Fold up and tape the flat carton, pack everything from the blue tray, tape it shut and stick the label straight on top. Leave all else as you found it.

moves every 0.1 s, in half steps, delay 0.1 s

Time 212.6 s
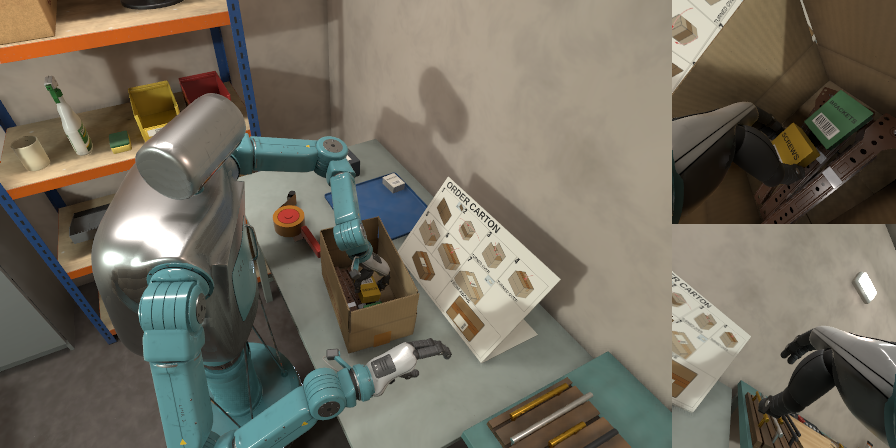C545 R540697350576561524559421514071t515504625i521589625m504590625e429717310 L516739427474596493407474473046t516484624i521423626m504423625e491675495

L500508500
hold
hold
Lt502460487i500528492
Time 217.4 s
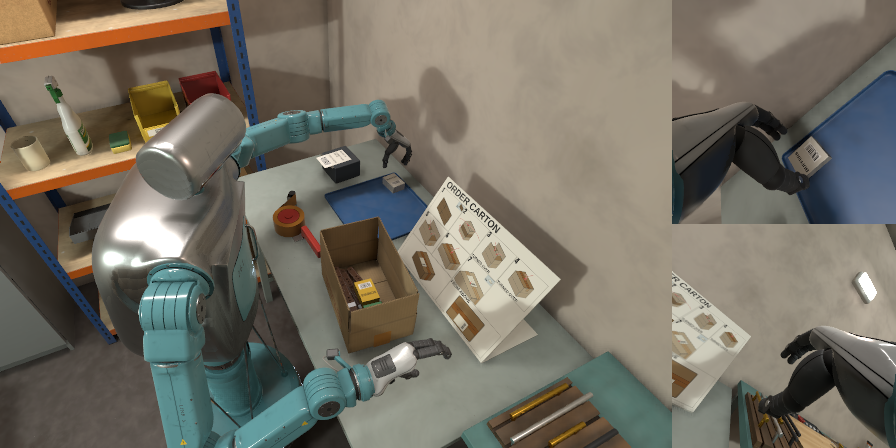C545 R541697350576561524559421514071t515504625i521589625m504590625e429717310 L549726558486599493411484456070t515496624i521410625m504410625e463674536

hold
hold
hold
L501538502500498500500
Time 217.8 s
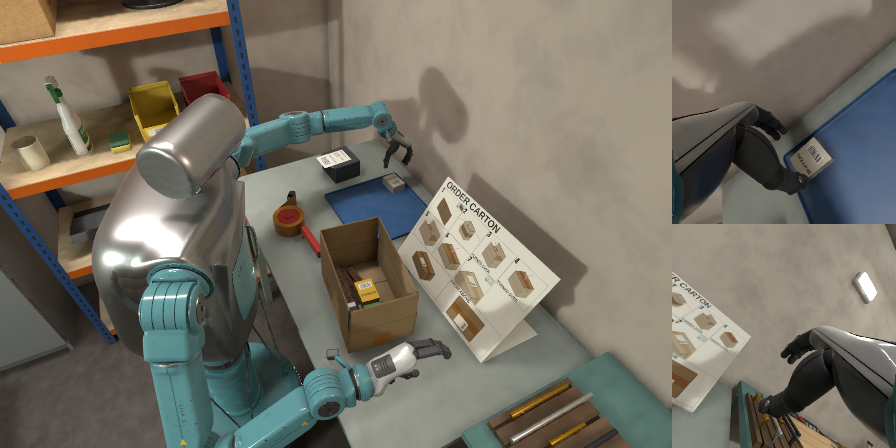C545 R540697350576561524559421514071t515504625i521589625m504590625e429717310 L549726559486599493412485456070t515496624i521410625m504410625e464674536

L501574502498496501500
L501584502
L501572502
L500560500
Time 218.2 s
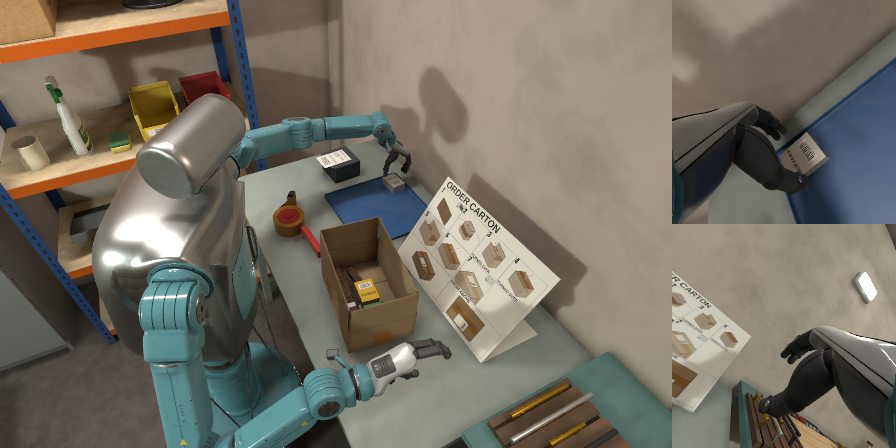C545 R540697350576561524559421514071t515504625i521589625m504590625e429717310 L549738559486599492413484454070t515496624i521410625m504410625e465678533

L500552500
L500530500
Lt500495500i501501500m500503500
Lt500489500i501507500m500508500
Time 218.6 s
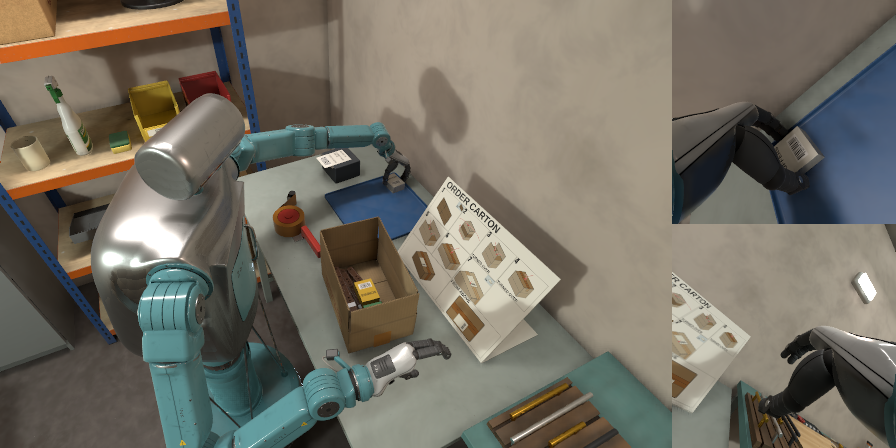C545 R540697349576560524559420514071t515504625i521589625m504590625e429717310 L550746559488599492412486454069t515496624i520412625m504411625e467682530

L496518500t500486500i501512500m500512500
Lt500492500i501513500m500512500
Lt500504500i500513500m500512500
L497508497500500504500t500501500i500499500m500501500
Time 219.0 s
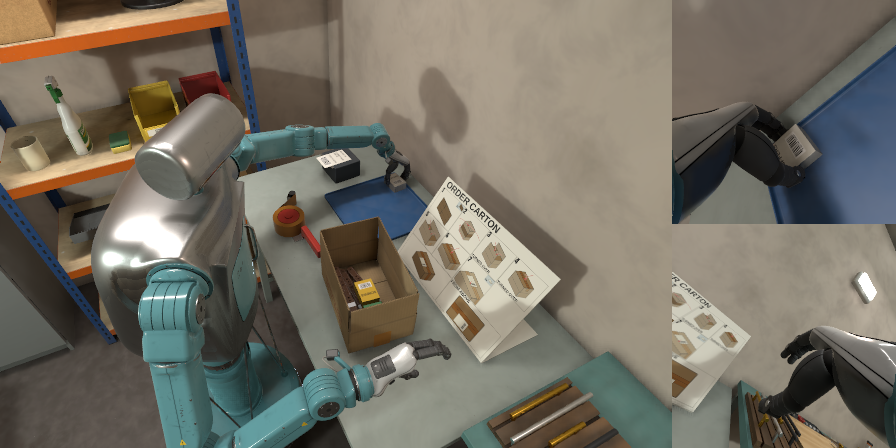C545 R540697350576561524559421514071t515504625i521589625m504590625e429717310 L550747560488599493412486454049t516485624i521420625m504421625e467682530

Lt501481498i500504499m500501499
Lt502464492i500512497m500504498
R500500500 Lt503457487i499524494m501511497
Lt503462488i499526494m501513496
